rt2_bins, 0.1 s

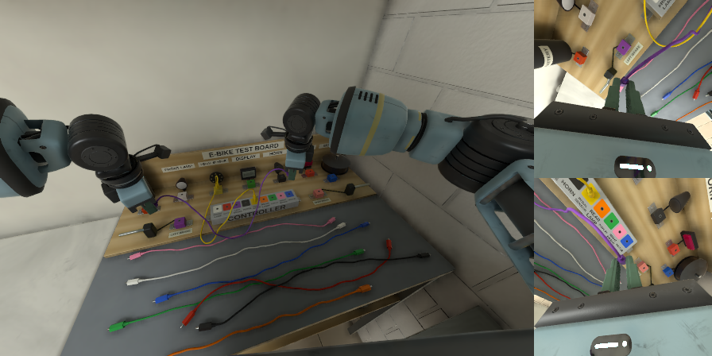R 565 -114 174, 23 -2 -97, 95 -23 22, 12. L 457 271 176, 20 10 -97, -79 -57 -22, 12. Base. Head -4 40. Camera 136 -6 522, 76 -5 -64, -7 -100 0

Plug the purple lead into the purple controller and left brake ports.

0 127 143 127 140 127 121 254 132 128 127 118 123 134 254 128 128 128 128 128
